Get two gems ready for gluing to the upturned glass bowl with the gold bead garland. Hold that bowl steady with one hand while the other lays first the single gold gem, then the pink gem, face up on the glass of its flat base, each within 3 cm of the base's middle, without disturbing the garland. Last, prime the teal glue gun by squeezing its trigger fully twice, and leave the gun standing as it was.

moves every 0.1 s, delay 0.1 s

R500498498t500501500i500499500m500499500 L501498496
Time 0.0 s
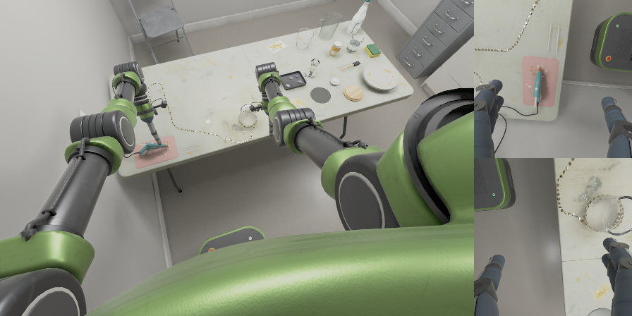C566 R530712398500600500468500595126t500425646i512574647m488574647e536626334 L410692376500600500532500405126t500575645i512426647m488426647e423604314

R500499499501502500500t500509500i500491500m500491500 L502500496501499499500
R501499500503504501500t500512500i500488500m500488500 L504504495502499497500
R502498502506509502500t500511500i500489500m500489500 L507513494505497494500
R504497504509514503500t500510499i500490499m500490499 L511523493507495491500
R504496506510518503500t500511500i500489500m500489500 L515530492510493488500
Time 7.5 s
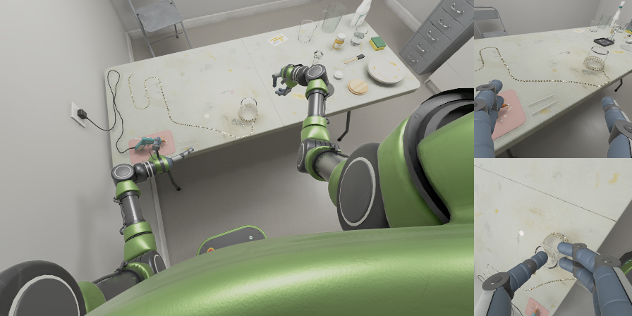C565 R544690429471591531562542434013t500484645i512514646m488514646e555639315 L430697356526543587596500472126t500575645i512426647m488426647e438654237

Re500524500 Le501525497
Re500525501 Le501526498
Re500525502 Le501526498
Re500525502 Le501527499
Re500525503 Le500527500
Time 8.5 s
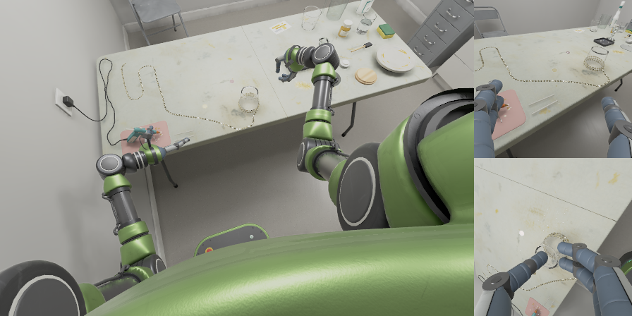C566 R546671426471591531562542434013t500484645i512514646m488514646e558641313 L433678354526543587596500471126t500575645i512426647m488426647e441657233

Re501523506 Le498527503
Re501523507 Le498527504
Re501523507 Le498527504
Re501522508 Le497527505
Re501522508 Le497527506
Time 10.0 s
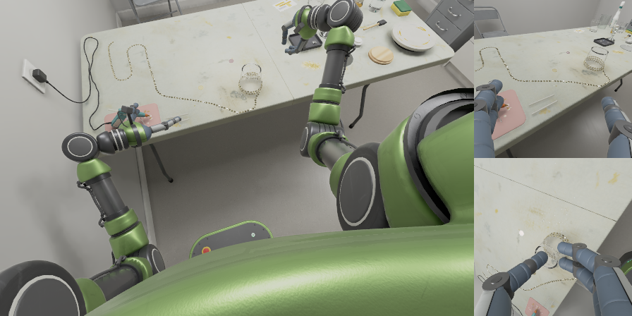C565 R546639426471591531563542435013t500484645i512514646m488514646e560635322 L433646352525543587596500473126t500575645i512426647m488426647e440656238

Re502517511 Le494525512
Re502517511 Le493524513
Re502516511 Le493524513
Re502516511 Le493524513
R500499498e502515511 L500500499e493523514
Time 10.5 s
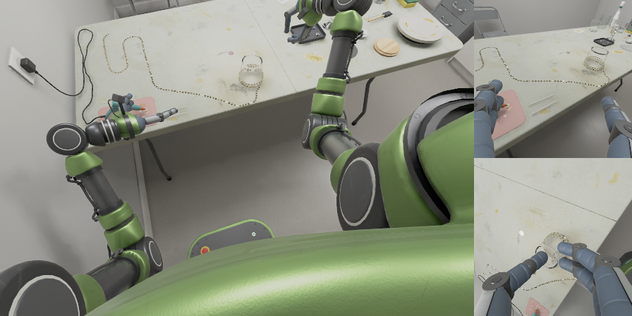C566 R548630424471591531562542434013t500484645i512514646m488514646e562635325 L435637352526543587596500471126t500575645i512426647m488426647e437659243

R499500498e502515511 Le493522514
Re501513510 Le493520513
Re501511509 Le494517512
Re501509508 Le494515511
R500499499e501508508 Le495513510
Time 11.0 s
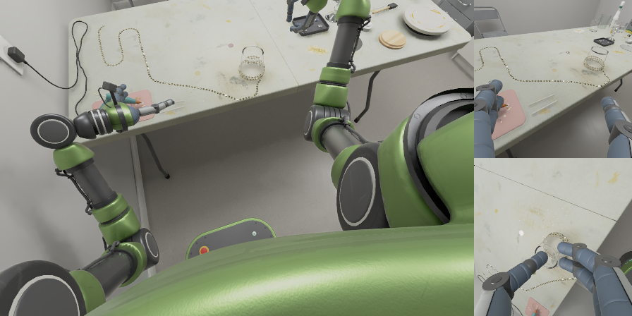C566 R545614427471591531562542434013t500484645i512514646m488514646e561624332 L433622354525543587596500472126t500575645i512426647m488426647e433651250

Re501507507 Le495512509
Re501506506 Le496510508
Re501505505 Le496509507
Re500505505 Le497508506
hold
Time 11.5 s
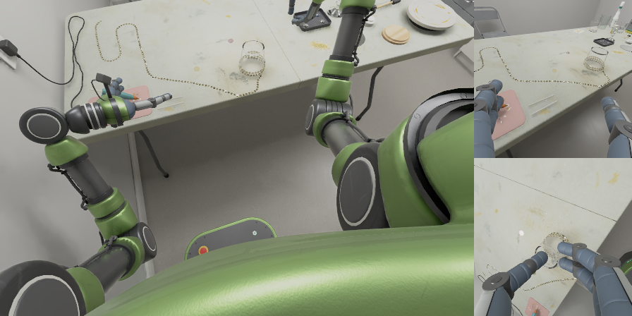C566 R548607428471591531561542433013t500484645i512514646m488514646e562620335 L434614356526543587596500471126t500575645i512426647m488426647e431649256

Re500503504 Le497506505
hold
hold
hold
hold
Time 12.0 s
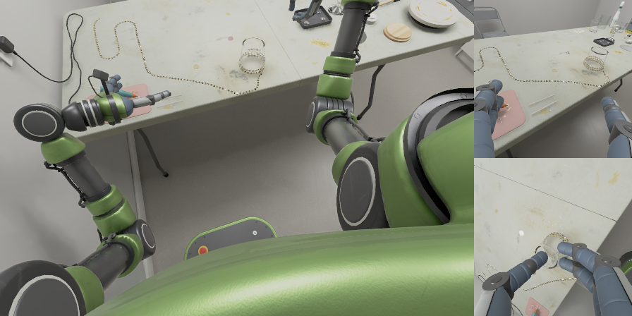C565 R548606428471591531562542434013t500484645i512514646m488514646e563620335 L435614355526543587596500471126t500575645i512426647m488426647e431649256

hold
Re500501502 Le499502502
hold
Re500504504 Le497507506
Re501505506 Le495509509
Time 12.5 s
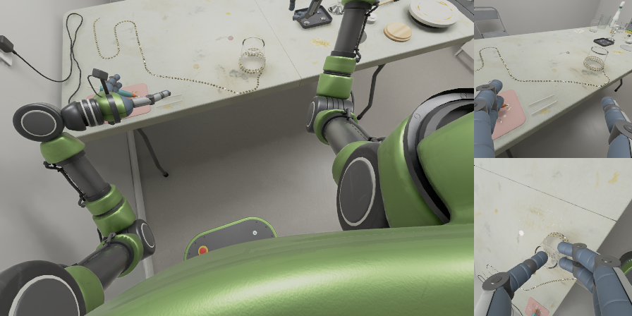C566 R547605425471591530563542435013t500484645i512514646m488514646e563620333 L434613351525543587596500473126t500575645i512426647m488426647e432649253

Re501507508 Le494512512
R500498499e501507509 L500498499e493513514
Re501508510 Le492514516
Re501509511 Le491516517
Re501510511 Le490517519
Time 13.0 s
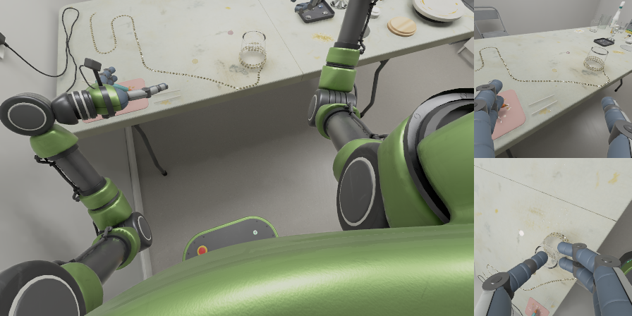C567 R542599425471591530563542435013t500484645i512514646m488514646e560617336 L430607351524543587596500473126t500575645i512426647m488426647e426648257

Re501509512 Le490517520
Re501509512 L499499499e489516520
Re501509511 Le489515520
Re501509511 Le490515519
Re501508511 Le490514519
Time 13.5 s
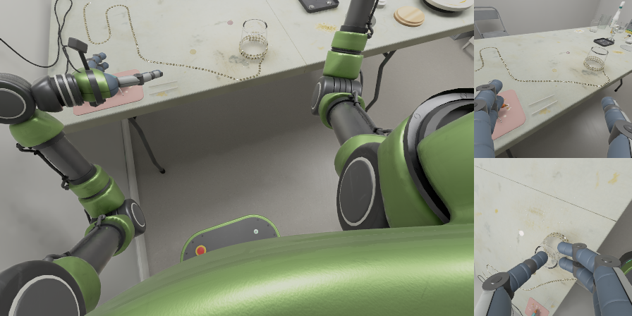C565 R548588423471591531562542434013t500484645i512514646m488514646e565610339 L435596350525543587596500472126t500575645i512426647m488426647e425643264

Re501508510 L500500499e490513519
Re501507509 Le491511517
R499499499e500506507 Le493509514
R499500498e500504505 Le494507510
Re500503504 L500500498
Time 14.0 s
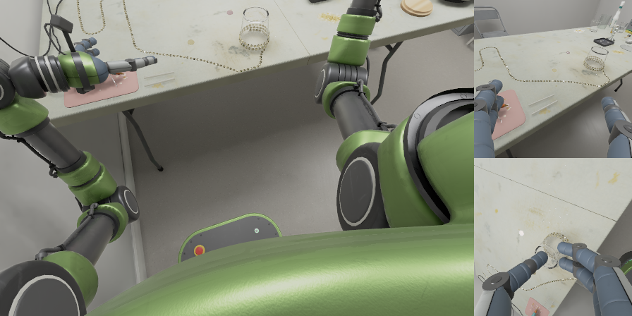C566 R545576430471591530563542434013t500484645i512514646m488514646e564600349 L433583356525543587596500472126t500575645i512426647m488426647e420636277

hold
hold
hold
R499500500
R496502503
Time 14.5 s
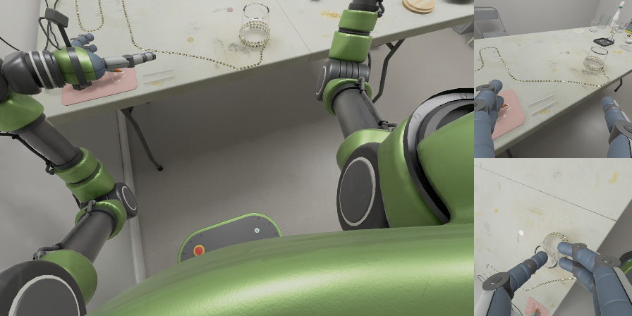C565 R542576431471591530563542434013t500484645i512514646m488514646e561601351 L430584358525543587596500472126t500575645i512426647m488426647e416637281

R491505508500501500500
R482510517
R474515525500502500500
R466520533500503500500
R461523538
